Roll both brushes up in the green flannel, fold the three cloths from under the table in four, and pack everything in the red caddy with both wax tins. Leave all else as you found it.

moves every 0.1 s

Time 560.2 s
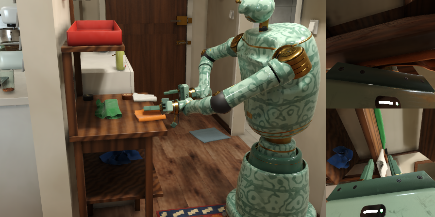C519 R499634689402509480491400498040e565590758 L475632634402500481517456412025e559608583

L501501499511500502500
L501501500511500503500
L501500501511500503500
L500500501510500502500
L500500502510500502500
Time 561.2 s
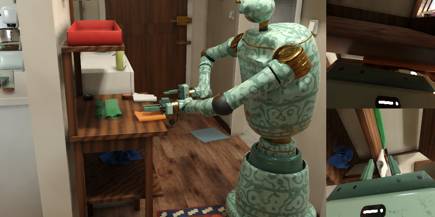C519 R499634689402509480491400498040e565590758 L475632636402500481519492402031e561610585

L500500506506500501500
L499500508505500501500
L499499511504500501500
L499499512503500501500
L500500509
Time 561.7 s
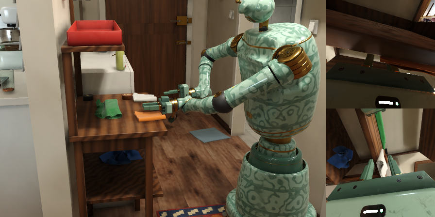C519 R499634689402509480491400498040e565590758 L474631641402500481519500402031e562610590

hold
hold
L500500499
L501499499
L505495498
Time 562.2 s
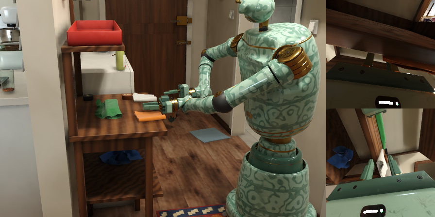C519 R499634689402509480491400498040e565590758 L475631641402500481519500402031e562610591

L511490497
L515487496
R501501500499501501500 L516486494e497502481
L516488493501500500500
L516491492502500499500
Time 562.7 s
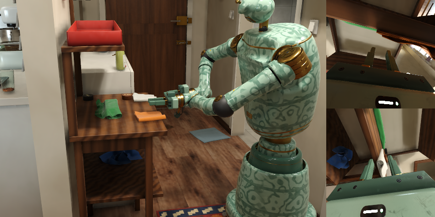C519 R499634689402508481492400499040e565590758 L482624638402501481519501402031e561612583

L518493489504499497500
L520494486506499496500
L522494483508499496500
L523496481509498495500
L525496478509498495500
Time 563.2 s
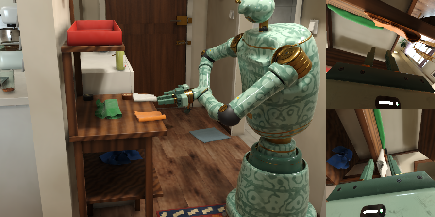C519 R499634689402508481492400499040e565590758 L492621631402510481520510403031e565618572

L525496476509498494500
L526496474509498494500
L525497473509498494500
R501501498500500501500 L524498472509498494500e518511479
R501501496 L522499472510498494500e518510480
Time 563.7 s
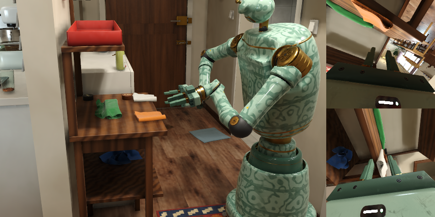C519 R499634688402508481492400499040e565591757 L506619617405526481525525406031e574625561

R501501495 L519500473510498494500e518509483
R501501494500500501500 L516500474511497494500e518509486
R502501492 L513501475512494495500
R502502491499500501503 L511503476514492496500
R502502489 L510504477515491496500
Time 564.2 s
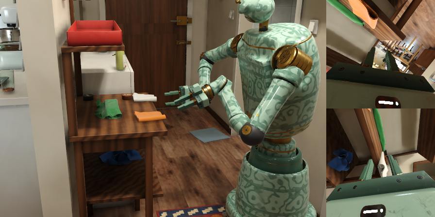C519 R500634684402506481494400499043e564594755 L514619604410539481536542417031e584630554

R502502488500501501500 L510504476515491496500
R503502486500500501500 L510505476515490496500
R503503485500500501500 L510506475515490497500
R503503484500500501500 L509507476515490497500
R503502483500500501500e492510488 L509508476515491497500
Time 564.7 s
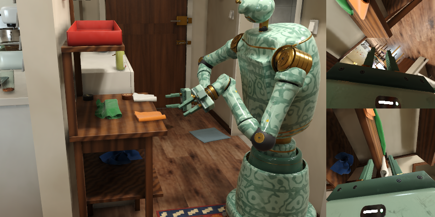C519 R501635677402505481495400499043e561600751 L518621592416549478550558436031e595635553

R503502483500500501500e492510488 L508508477516490496500
R503502483500500501503e493512487 L508509478516490496500
R503503482499500501500e494513487 L507510480516490496500e515506502
R503503481499500501500 L507510481516490496500
R503502482500500502500 L506509482516490496500
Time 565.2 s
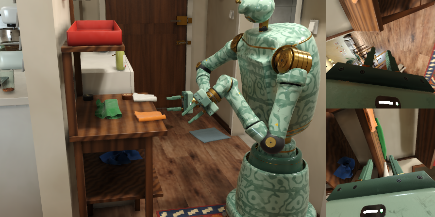C519 R502636667402503481497400500046e557606744 L522626580424562481565569468031e604638553

R503503483 L506510484516490497500
R503502483500500501500 L505510487516490497500
R503502483 L505510489516491496500
R503502484499500501500 L504509491516495495500
R502503485 L504509493517500495500
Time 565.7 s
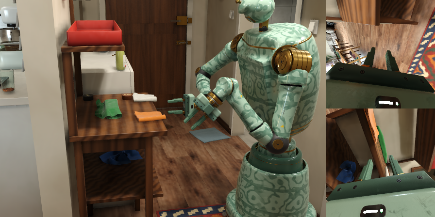C519 R503637659402501481499400500046e556612736 L524630575431571489572569496031e610641558

R502503486500500501500 L504510494517503494500
R502502487500500501503e495505488 L504510494517504494500
R502501488 L503509494517505494500
R502501488 L504509494517505495500
R503502488 L504510495517505495500
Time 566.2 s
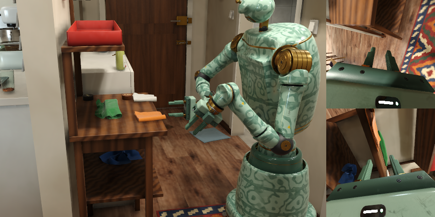C519 R504637652402500481500400501049e555616730 L526635571440577520580559512031e613640555

R502502489 L503510495517505494500
R501502489 L503510495517505494500e502498489
R502502489 L503510495516505495500e502498491
R502501489 L503510496516505495500e503498491
R502501490 L503509496516504495500e502497490
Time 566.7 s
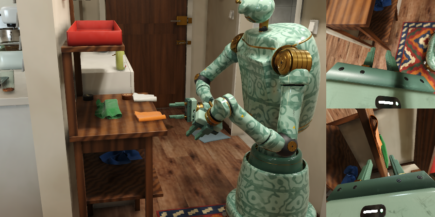C519 R505638646402500481500400501049e554619725 L528639569450572548586546520031e615639550

R502502490 L502510496516504495500e501497491
R502502490 L502510497515504495500e500497492
R501501490 L502510497515504495500e499497492
R501501491 L503510497515504495500e498497492
R502502491 L502509497515504495500e497497493
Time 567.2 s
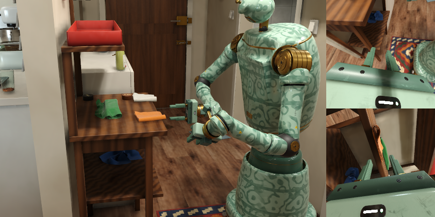C519 R505638641402500481500400501049e554621720 L529644567461560570592531525031e616638546

R502502492 L502509498514504496500
R502502492 L502510498513504496500
R501501492 L502510498513504495500
R501501492 L501509498513504495500
R501501493 L501509499512503496500
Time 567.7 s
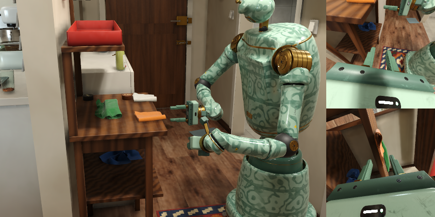C519 R506639636402500481500400501049e554623716 L529648566471544585595517524031e613637543

R502501494 L501509500511503497500
R501501494 L501509499511503496500
R501501494 L501508499511503496500
R501501494 L501507499509503497500
L501505500505501498500
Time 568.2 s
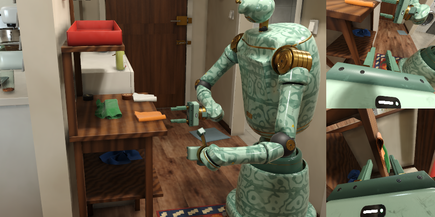C519 R507639633402500481500400501049e554625713 L530652566477529593597507522031e610635541

L500502500502500499500
R500501500
hold
L501502500500500500500
R501501498 L501503500504501499500
R501501496 L500505500507502498500
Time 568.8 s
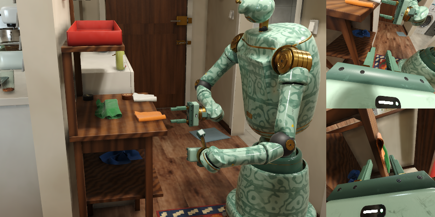C519 R506639633402500481500400501049e554625713 L530653566478526594598505521031e609635541

R501501495 L500507500508503498500
R501501496 L500506500507502498500
L501504500505501498500
hold
L500501500500500500500
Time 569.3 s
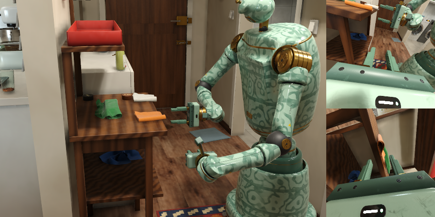C519 R507639631402500481500400501049e554625711 L530655565481517597598500519031e606634540

hold
R500500499
R499500498
R498500496e495497496
R497501495
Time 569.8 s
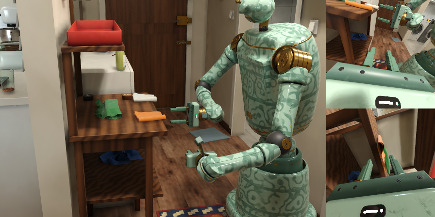C519 R506639630402499481500400501049e553625710 L530655565481517597598500519031e606634540

R497500495500500500496
R497500495
R497500495
R496500496
R496500496
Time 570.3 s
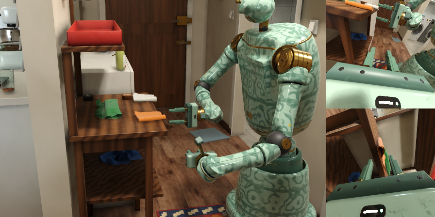C519 R504639628402500481500400501045e552625708 L530655565481517597598500519031e606634540

R496500496501500500496
R496501496
R496501497
R496501497
R496500497
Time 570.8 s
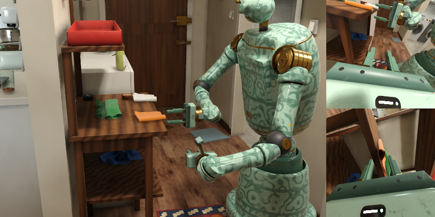C519 R502638626402500481500400500041e551624706 L530655565481517597598500519031e606634540

R495500497500499500497
R495500498
R495501498
R495501498
R495500498
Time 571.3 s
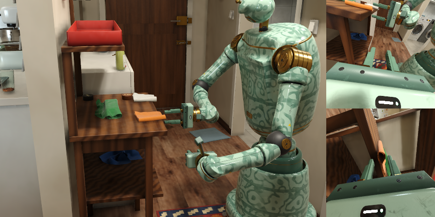C519 R499638625402500480500400500038e549623705 L530655565481517597598500519031e606634540

R495500499
R495501499500500500497
R495501498
R495500498
R496500499
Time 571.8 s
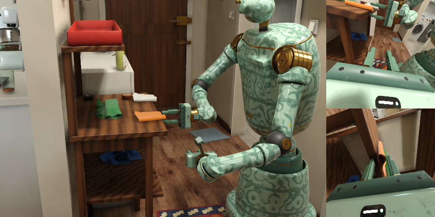C519 R496638624402500481500400500035e548623704 L530655565481517597598500519031e606634540

hold
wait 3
R500501500500500500483
R500501500500500500465
R499500500
hold
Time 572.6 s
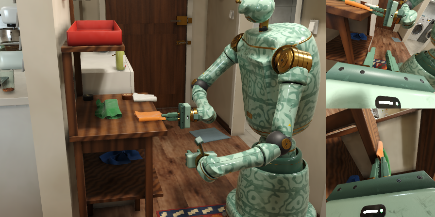C519 R496638624402500481500400500004e548622704 L530655565481517597598500519031e606634540

hold
hold
R500500505
R501499509500501500500
R502500513e499496511
R502500515
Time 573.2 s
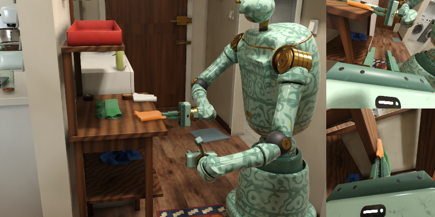C519 R496637628402500481500400500004e548622707 L530655565481517597598500519031e606634540

R500500517
R499501518
R498501519
R498501520
R498501521
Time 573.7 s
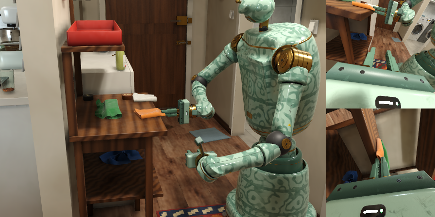C519 R495637638402500481500400500004e549619716 L530655565481517597598500519031e606634540

R498501522
R497501522e499490519
R497501522
R496501522
R496501522
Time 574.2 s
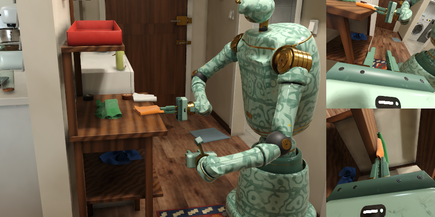C519 R494637649402500481500400500004e550615726 L530655565481517597598500519031e606634540

R496501521
R496501520
R497501519
R497501518e501489514
R497501517e501489512
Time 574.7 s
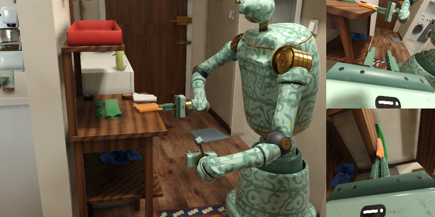C519 R492637659402500481500400500004e551610734 L530655565481517597598500519031e606634540

R497501516e502490511
R498501514
R498501511
R499501506
hold
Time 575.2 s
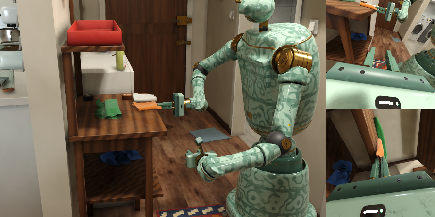C519 R490637665402500481500400500004e553606739 L530655565481517597598500519031e606634540

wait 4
R500502500
hold
hold
hold
R500501501500499500536
hold
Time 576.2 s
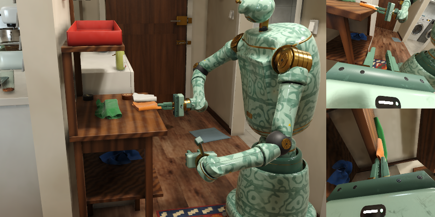C519 R490638665402500481500400500007e553606739 L530655565481517597598500519031e606634540

hold
hold
hold
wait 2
R511500502500500501500
R522500505
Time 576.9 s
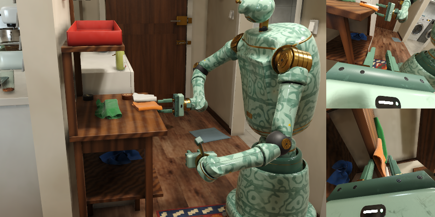C519 R492638665402500481500400500040e553606739 L530655565481517597598500519031e606634540

R526501507497500499500
R522501507494501497500
R517502507491501494500
R514504508488501492500e507496510
R510506510486501491500e506494510
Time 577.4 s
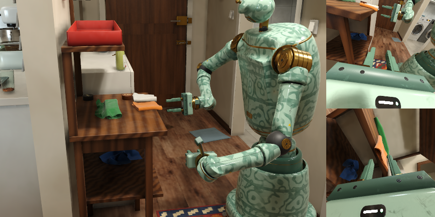C519 R502638669402505481493401512040e559607744 L530655565481517597598500519031e606634540

R507507510486501491500
R504507509488501492500
R502506508491501494500
R500504505494500497500
R500502502498500499500
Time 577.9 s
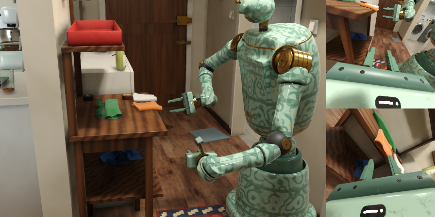C519 R504641673403513481481407531040e562604748 L530655565481517597598500519031e606634540

R500501500
hold
R500501500499500500500
R501502502497501498500
R503503504494502496500
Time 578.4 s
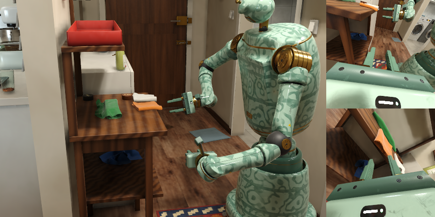C519 R504641673403514481480408533040e562604748 L530655565481517597598500519031e606634540

R504504506492503494500
R503506507491504493500
R503507507490504492500
R502507508488504492500
R502509509487504491500
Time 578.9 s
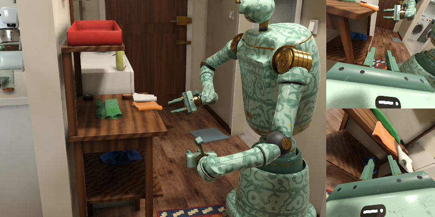C519 R506644677404523484472418550040e565603751 L530655565481517597598500519031e606634540

R502510509487505491500e502492506
R502510509487505490500
R501511509486505490500
R500513509486505490500
R499513509486505490500
